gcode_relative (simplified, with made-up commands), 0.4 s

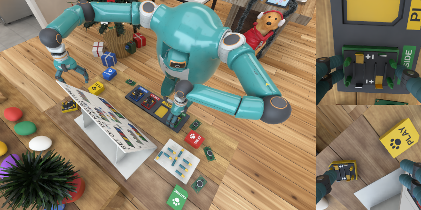R 546 -331 133, 1 1 -100, -81 59 0, 89, tips 0 -54 145, 12 53 147, -12 53 147. L 355 173 30, 1 -1 -100, -100 1 -1, 71, tips 0 46 146, 12 -42 147, -12 -42 147. Base. Camera 741 319 711, -48 -32 -82, -60 80 4

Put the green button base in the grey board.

T1 G91 G1 X10.0 Y0.3 Z-0.6 A0.0 B0.0 C0.0 S90.1
T2 G91 G1 X0.2 Y-0.2 Z0.5 A0.0 B0.0 C0.0 S56.6
T2 M100 (thumb) 0.0 11.2 1.4
T2 M100 (index) 0.0 -8.1 0.9
T2 M100 (middle) 0.0 -8.1 0.9
